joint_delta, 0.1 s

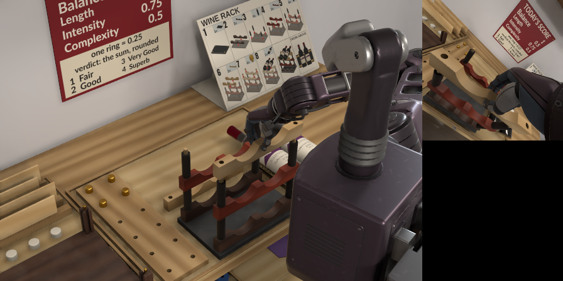R joints 61 81 -73 134 -136 71 -109, 416 -288 289, 0 -1 -100, 98 -20 0, 17, tips 13 24 104, 20 54 105, 6 54 105, -9 35 47, -18 35 43. Torso joints 865. Base. Camera -252 707 1209, 50 -62 -61, -78 -63 -1

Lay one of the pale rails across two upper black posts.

R493497496497490494505485t502517494i498490497m499490496r500500500l500500500 B500500500
